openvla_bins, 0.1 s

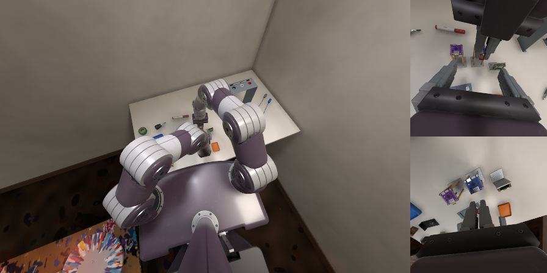R -31 -68 939, 0 47 88, 99 -10 5, 10. L -28 -20 920, -10 -43 90, 99 -11 5, 94. Camera 939, 0 -44 -90

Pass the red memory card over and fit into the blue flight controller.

128 128 128 128 128 128 24 128 128 128 128 128 128 255
